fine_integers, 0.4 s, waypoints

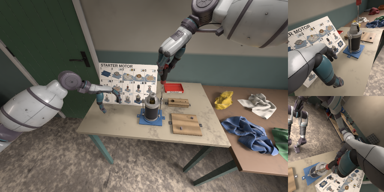R 646 -48 364, 11 14 -98, -60 80 4, 11, tips 22 37 152, 23 82 154, 9 55 79. L 617 244 127, -18 -25 -95, -81 58 0, 84, tips 22 -6 153, 34 -110 155, 9 -110 154. Base. Camera 204 8 611, 73 7 -68, 9 -100 0
64636,-4832,36359,-9401,28338,1421,1111,2174,3715,15224,2289,8200,15446,887,5533,7852,61716,24428,12677,13040,-25400,2051,8401,2160,-588,15334,3350,-11020,15466,882,-11037,15433,0,0,0

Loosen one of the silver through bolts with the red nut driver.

64801,-4925,37445,-9419,28350,1356,31,2711,7747,13458,3110,4065,13628,885,5530,7904,61828,24417,12637,13042,-25391,2049,8453,2175,-548,15333,3367,-11001,15458,877,-11070,15439,-8,-39,5
